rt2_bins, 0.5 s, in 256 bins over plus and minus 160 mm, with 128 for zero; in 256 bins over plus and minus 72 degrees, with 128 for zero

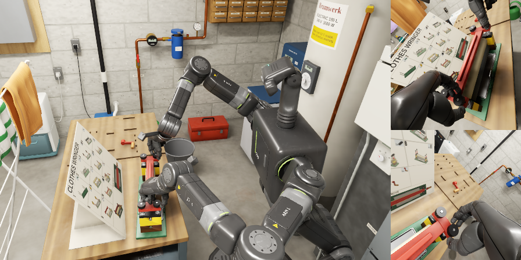R 489 -147 154, 0 -1 -100, 44 -90 1, 30, tips 14 24 125, 24 69 126, 6 70 126, -10 41 61, -22 39 54. L 482 123 153, -1 0 -100, -75 66 1, 28, tips 16 -26 124, 25 -69 126, 6 -69 125, -10 -42 58, -22 -41 52. Base. Camera 443 807 881, -10 -84 -54, -99 10 3

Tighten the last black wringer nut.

0 129 128 128 128 128 222 174 128 128 128 128 129 128 128 128 128 128 128 130 128 128 130 128 128 128 128 128 222 177 127 129 129 127 127 128 128 128 128 128 129 132 129 129 133 128 128 128
